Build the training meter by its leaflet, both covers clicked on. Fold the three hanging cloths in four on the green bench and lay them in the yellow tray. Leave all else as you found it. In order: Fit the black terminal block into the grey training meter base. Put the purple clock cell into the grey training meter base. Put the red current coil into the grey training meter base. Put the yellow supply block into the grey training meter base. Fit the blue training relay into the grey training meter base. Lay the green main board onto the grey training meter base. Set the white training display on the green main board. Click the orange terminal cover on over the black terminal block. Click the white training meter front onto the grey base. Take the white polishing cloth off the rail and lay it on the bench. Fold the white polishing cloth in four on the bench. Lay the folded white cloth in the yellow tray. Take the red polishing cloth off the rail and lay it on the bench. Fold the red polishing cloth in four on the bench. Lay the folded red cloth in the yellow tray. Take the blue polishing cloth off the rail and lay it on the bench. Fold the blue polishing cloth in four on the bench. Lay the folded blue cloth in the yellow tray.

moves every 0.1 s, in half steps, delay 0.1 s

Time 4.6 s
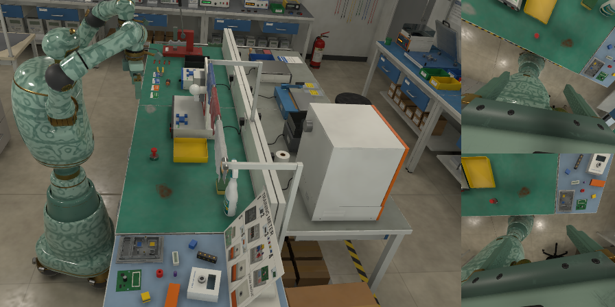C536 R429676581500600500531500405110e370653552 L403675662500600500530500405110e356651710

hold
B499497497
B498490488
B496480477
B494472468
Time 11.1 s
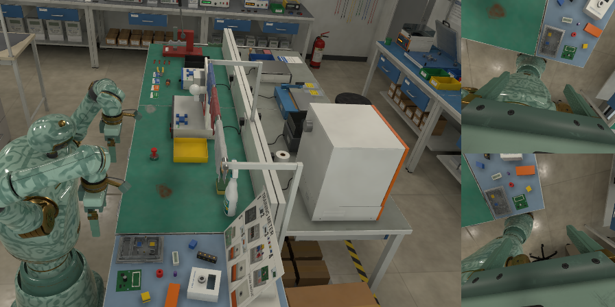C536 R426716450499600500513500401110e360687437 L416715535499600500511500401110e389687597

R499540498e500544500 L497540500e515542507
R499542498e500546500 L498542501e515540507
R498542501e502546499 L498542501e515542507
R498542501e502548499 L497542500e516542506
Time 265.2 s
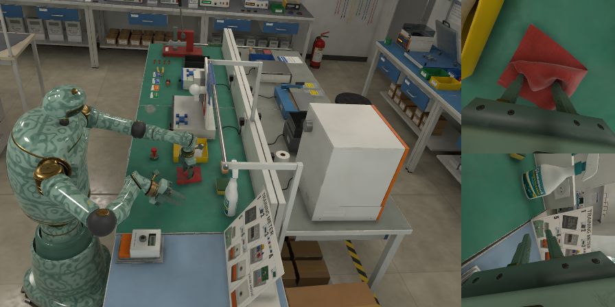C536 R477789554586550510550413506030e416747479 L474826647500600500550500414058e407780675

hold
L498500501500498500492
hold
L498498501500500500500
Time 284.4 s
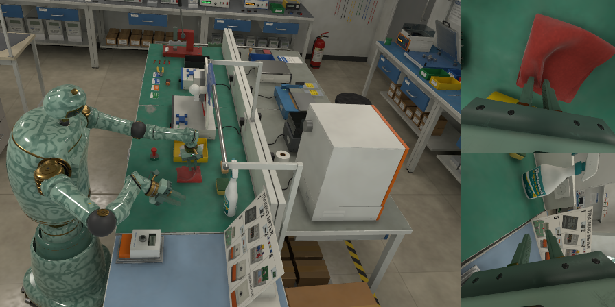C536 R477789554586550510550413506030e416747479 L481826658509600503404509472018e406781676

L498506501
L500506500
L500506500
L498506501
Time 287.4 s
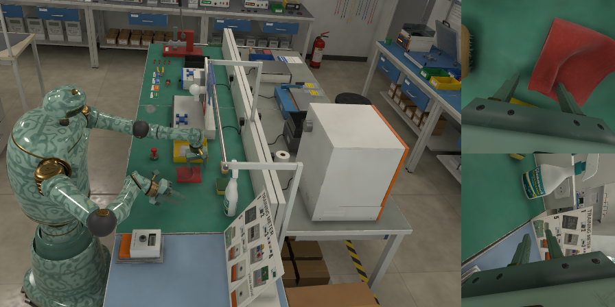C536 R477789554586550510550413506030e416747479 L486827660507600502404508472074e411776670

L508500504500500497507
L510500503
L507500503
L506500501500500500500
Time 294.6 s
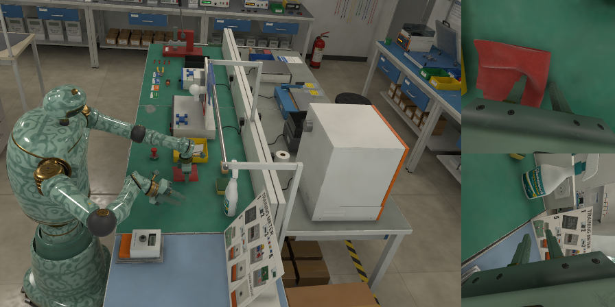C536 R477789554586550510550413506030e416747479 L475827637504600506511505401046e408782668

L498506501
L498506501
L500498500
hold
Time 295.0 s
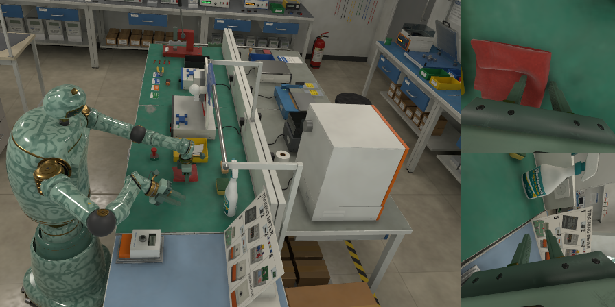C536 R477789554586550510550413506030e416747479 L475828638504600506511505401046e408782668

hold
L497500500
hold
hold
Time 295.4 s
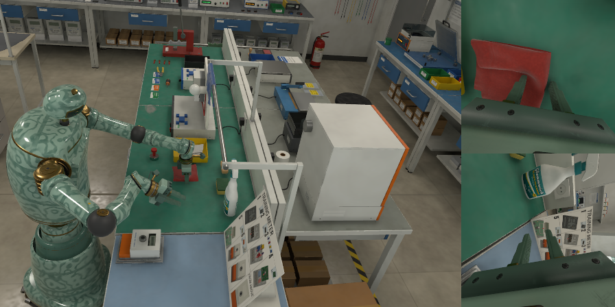C536 R477789554586550510550413506030e416747479 L475828637505600506511506401046e408782668

hold
L500500500
L500502500
hold
L500504500499500498495
hold
L500504500500500500494
hold
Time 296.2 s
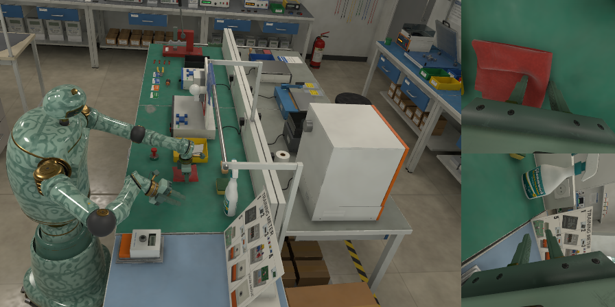C536 R477788554586550510550413506030e416747479 L475828638505600506511505401036e408783668

L499504498500500500494
hold
L497504500500500500496
hold
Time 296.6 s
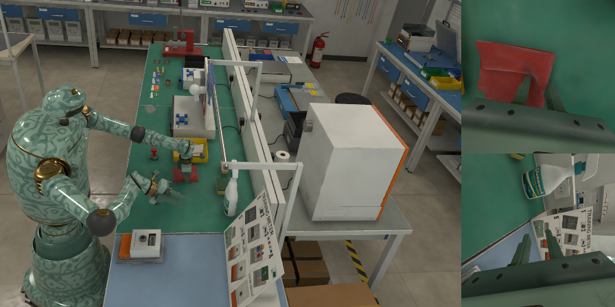C536 R477789554586550510550413506030e416747479 L475828637505600506511506401031e408782668

L500504500498500501495
hold
L499504498499500498495
hold
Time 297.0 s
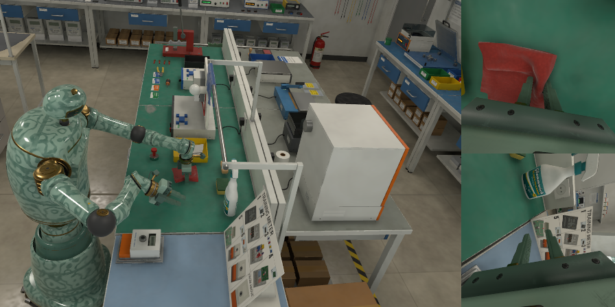C536 R477789554586550510550413506030e416747479 L475828638504600506511506401018e408782668

L497504500500500500495
hold
L500504500498500501496
hold
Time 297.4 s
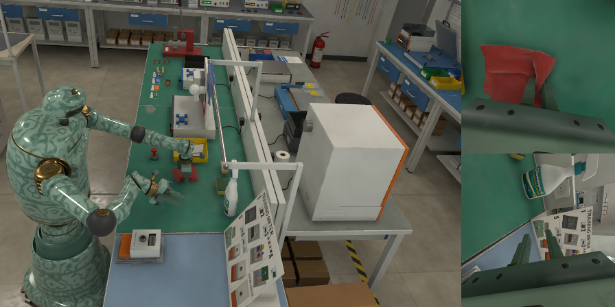C536 R477789554586550510550413506030e416747479 L475828638505600506511506401013e408782668

L499506498500500500495
L497504500500500500495
hold
hold
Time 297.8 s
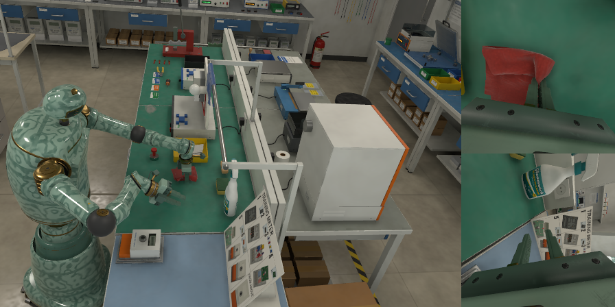C536 R477789554586550510550413506030e416747479 L475828637505600506511505401004e408782668

hold
hold
hold
hold
hold
hold
L500506500
hold
L498504501
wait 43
L498494501
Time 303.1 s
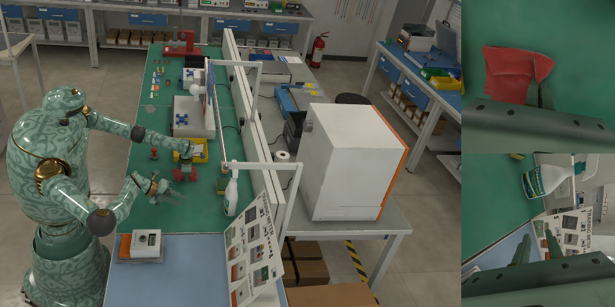C536 R477789554586550510550413506030e416747479 L475828637504600506511505401004e408782668

L498480504
L500464507
L501452512
L499448516
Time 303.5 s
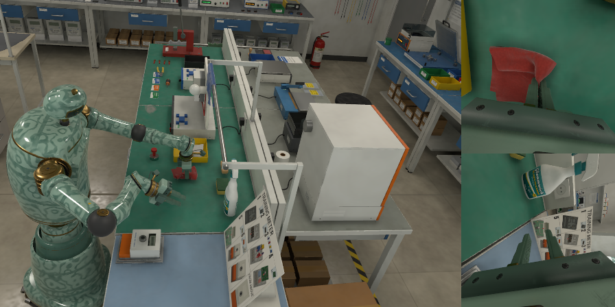C536 R477789554586550510550413506030e416747479 L475821639505600506511505401004e409780670

L498450518499500498500
L499452520
L501450522498500501500
L499452523498500501500
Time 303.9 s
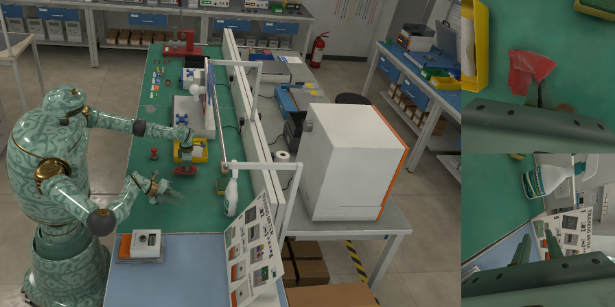C536 R477789554586550510550413506030e416747479 L475811643505600505511504401004e410774674

L499452523
L497452524
L499452523498500501500
L499454526497500500500
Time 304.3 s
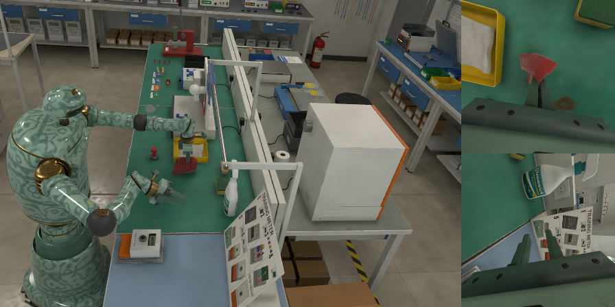C536 R477789554586550510550413506030e416747479 L475802647505600504511504401004e410770677

L499454526497500500500
L499454526497500500500
L500454527
L500454527498500501500
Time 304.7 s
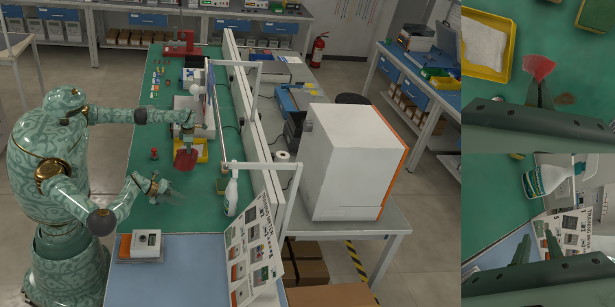C536 R477789554586550510550413506030e416747479 L475791653506600502511501401004e410762682

L499456526498500501500e495458521
L498464521497500500500e495460521
L499476516e496472515
L499488508
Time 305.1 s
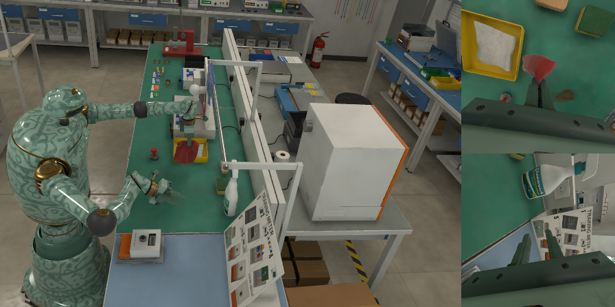C536 R477788554586550510550413506030e416747479 L475784658506600501511500401004e410755685

hold
hold
hold
hold
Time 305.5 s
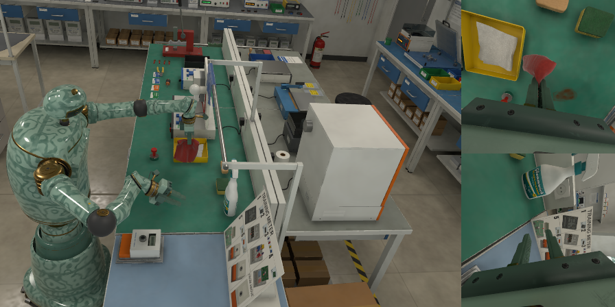C536 R477789554586550510550413506030e416747479 L475783658506600500511500401004e409754686

hold
hold
hold
hold
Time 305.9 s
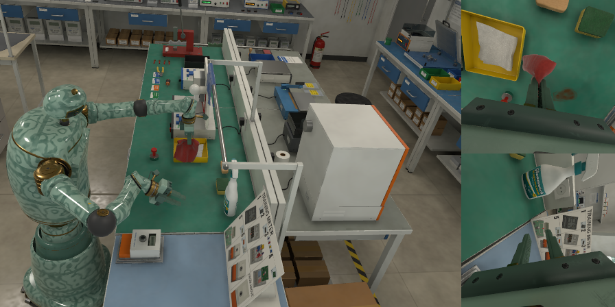C536 R477789554586550510550413506030e416747479 L475784658506600500511500401004e409754686

hold
hold
hold
hold
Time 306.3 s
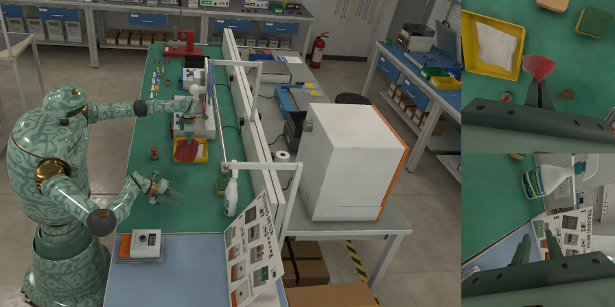C536 R477789554586550510550413506030e416747479 L475784658506600500511500401004e409754686

L498496511
L500492524
L501488539
L501486546
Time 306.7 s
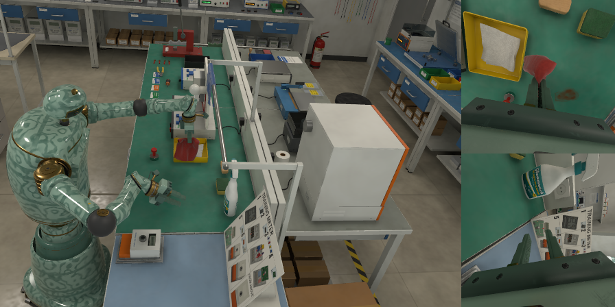C536 R477789554586550510550413506030e416747479 L475782663505600500511500401004e408753688

L501486550500500497500
L501488553
L501490553
L501492553
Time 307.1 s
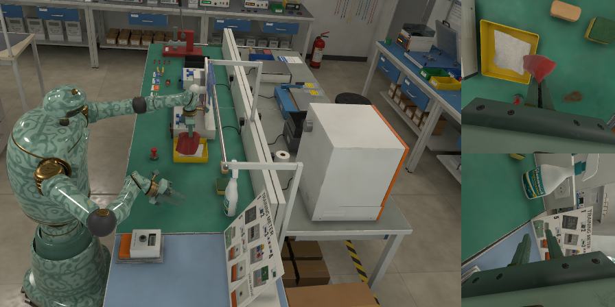C536 R477789554586550510550413506030e416747479 L475780672507600501511500401004e407752691

L500494552
L498496553
L499498554e495506506
L498500553
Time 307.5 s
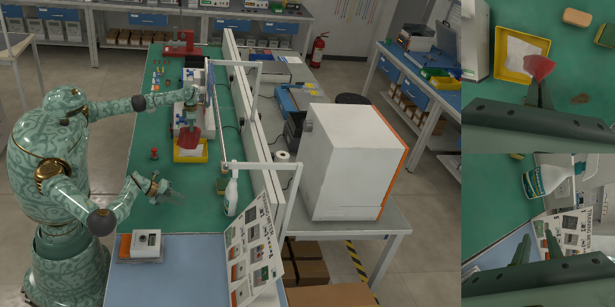C536 R477789554586550510550413506030e416747479 L476780684507600501511500401004e405751693

L498502553
L498502553
L498506553502498499500
L497508554
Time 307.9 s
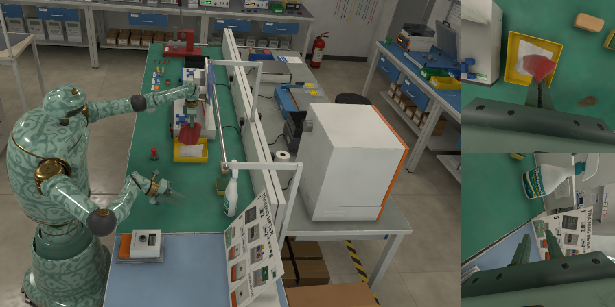C536 R477789554586550510550413506030e416747479 L476780695506600500511500401004e404752695

L495512552504500499500
L495514552
L494516551504500499500
L496516550
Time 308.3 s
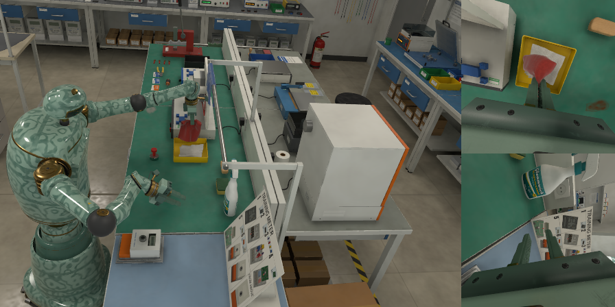C536 R477789554586550510550413506030e416747479 L475783706507600502511501401004e403752696

L496512540503500500500
L497506527
L499502513
hold
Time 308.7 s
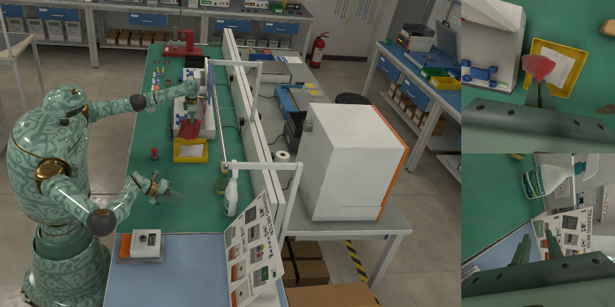C536 R477789554586550510550413506030e416747479 L474786713506600504511503401004e403752697

hold
hold
hold
hold
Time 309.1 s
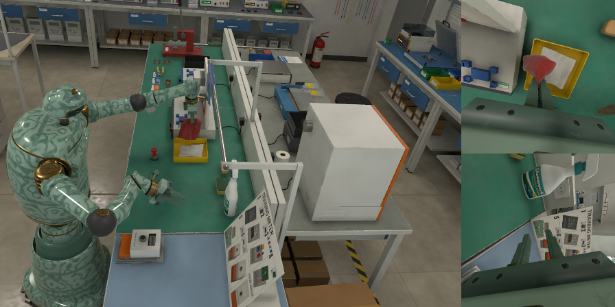C536 R477789554586550510550413506030e416747479 L474786713506600504511503401004e403752696

L498506501
L498512501
L498520504503500500500
L498526504
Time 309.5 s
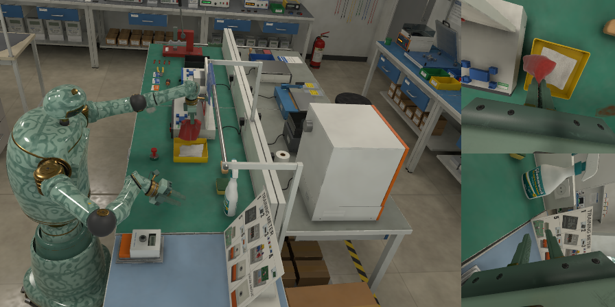C536 R477789554586550510550413506030e416747479 L474788714506600504511503401004e403753697

L498530504
L500530503502500499500
L499528498504498499500
L499528491
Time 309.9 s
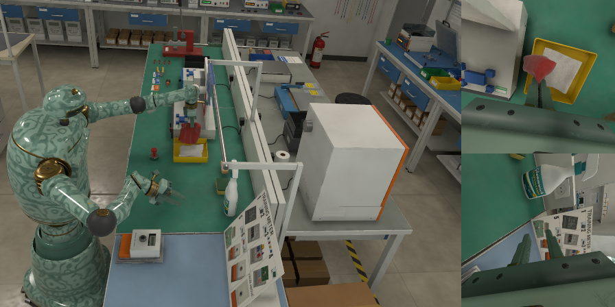C536 R477789554586550510550413506030e416747479 L474794714506600506511505401004e402756697

L501526487504500499500
L501526484506500501500
L500524483506500501500
L502522482506500501500
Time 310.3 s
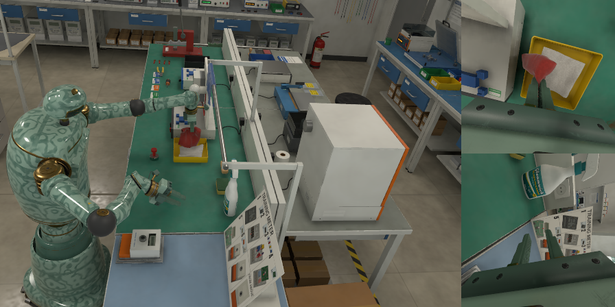C536 R477789554586550510550413506030e416747479 L475801711506599510512509401004e401761697

L500522483506500501500
L501522480506500501500
L501522480
L502520479504500499500
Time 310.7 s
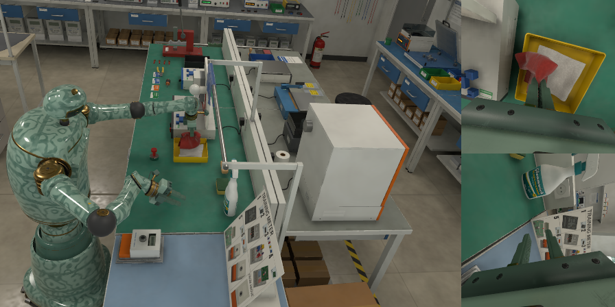C536 R477789554586550510550413506030e416747479 L475805708505599514512513402004e401764697

L502520479506500501500
L501520477506500501500
L501520477506500501500
L501520480507498500500
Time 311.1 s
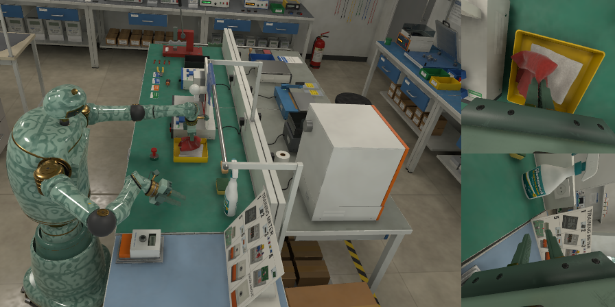C536 R477789554586550510550413506030e416747479 L476810703505598517512517402004e401767695

L501520480506500501500
L502520479506500501500
L502520479506500501500
L501520477506500501500
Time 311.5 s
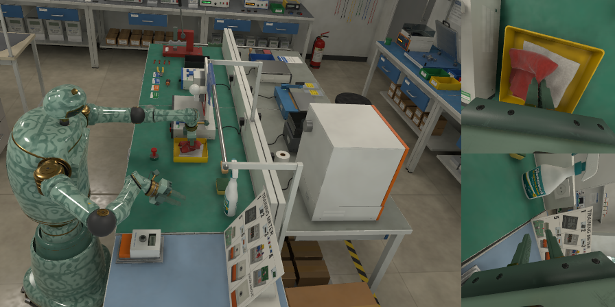C536 R477789554586550510550413506030e416747479 L476814699504598522512521403004e401769693

L499518478506500501500
L501518477504500499500
L503518476504500499500
L502518479504498499500
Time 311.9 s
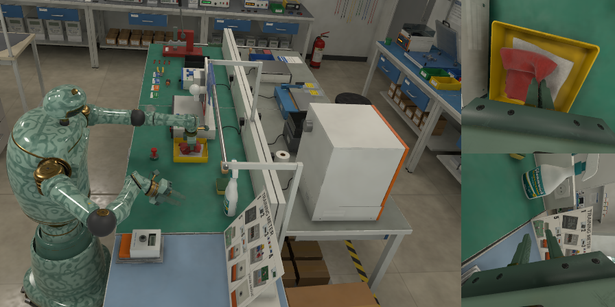C536 R477789554586550510550413506030e416747479 L477818694504597525512525404004e402772691

L501514484504498499500
L499510488503500500500
L500504493
hold
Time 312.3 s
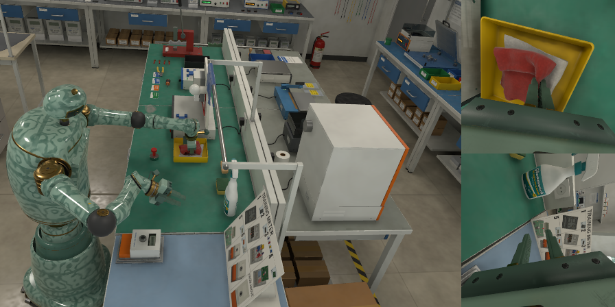C536 R477789554586550510550413506030e416747479 L477821691504596528513527405004e403773689

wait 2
L499498498
L498498494
L500498490
L501498487497500500500
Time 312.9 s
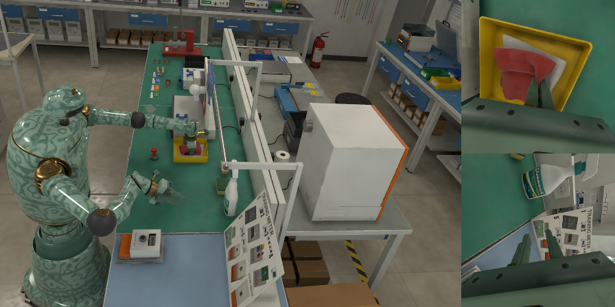C536 R477789554586550510550413506030e416747479 L477821690504596528513527405004e403773688

L501498487
L498498487497500500500
L500498486
L501498487497500500500
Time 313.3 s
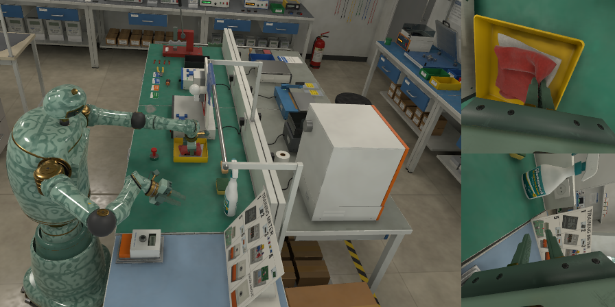C536 R477789554586550510550413506030e416747479 L477821688504596526513526404004e404774687

L500498490
L500498493
hold
L499498498
